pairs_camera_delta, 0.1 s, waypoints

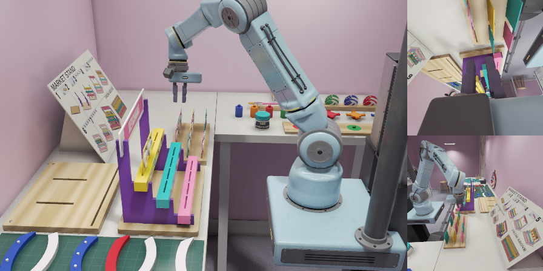R -86 -120 1389, -3 98 19, 100 4 -3, 16. Base. Camera 1498, 0 -90 -44

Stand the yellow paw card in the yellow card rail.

position x=+20 y=-5 z=+70 rotation rx=-0.2 ry=-0.1 rz=+1.4 | base forward=+0 left=+0 turn_left=+0.0
